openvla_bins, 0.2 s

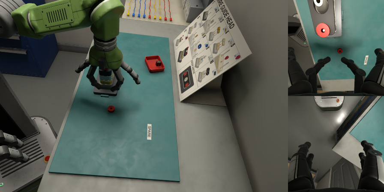R -310 141 348, -11 63 77, 79 -41 45, 126, tips 18 -74 147, 18 74 147, -18 74 147, -18 -74 147. L -121 -43 622, -12 63 77, 98 18 0, 126, tips 19 98 131, 18 -104 128, -18 -23 147, -18 23 146. Base. Camera 580, 11 -63 -77

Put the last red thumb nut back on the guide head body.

128 128 128 128 128 128 255 128 128 128 128 128 128 128 128 128 128 128 128 127 144 135 137 78 67 255 128 128 128 128 128 128 128 128 128 128 128 128 128 128 128
